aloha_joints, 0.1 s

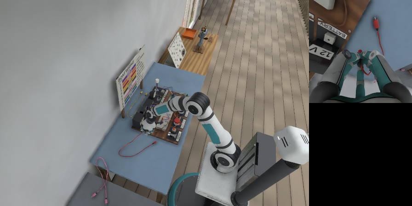R joints 15 39 103 12 31 -95, 617 -117 910, 16 7 -98, 33 94 12, 1, tips 0 -8 144, 8 -2 145, 4 7 144, -5 6 145, -9 -3 145. Torso joints 735. Base. Camera 299 633 2196, 22 -62 -76, -93 -38 4
[0.257, 0.680, 1.795, 0.215, 0.541, -1.659, 0.00, 0.000, -0.008, 0.144, 0.008, -0.002, 0.145, 0.004, 0.007, 0.144, -0.005, 0.006, 0.145, -0.009, -0.003, 0.145, 0.735, 0.000, 0.000, 0.000]

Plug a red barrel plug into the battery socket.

[0.298, 0.674, 1.809, 0.310, 0.495, -1.571, 0.20, 0.000, 0.016, 0.124, -0.027, 0.009, 0.110, -0.016, -0.022, 0.111, 0.017, -0.023, 0.110, 0.026, 0.009, 0.111, 0.735, 0.000, 0.000, 0.000]
